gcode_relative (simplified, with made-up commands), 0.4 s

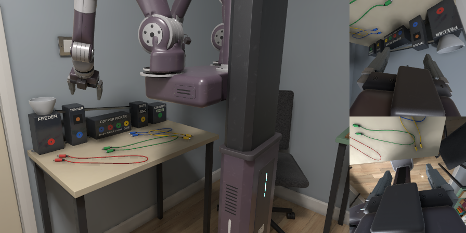R 313 -159 344, 0 0 -100, 0 -100 0, 94. L 474 199 272, 58 -35 -74, 70 68 23, 94. Base. Camera -461 753 455, 62 -74 -26, -76 -65 0

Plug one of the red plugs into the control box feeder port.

T1 G91 G1 X0.1 Y-0.9 Z-0.2 A-0.1 B0.2 C0.0 S94.0
T2 G91 G1 X0.1 Y-0.8 Z0.2
M100 (base) 37.4 21.8 -5.4
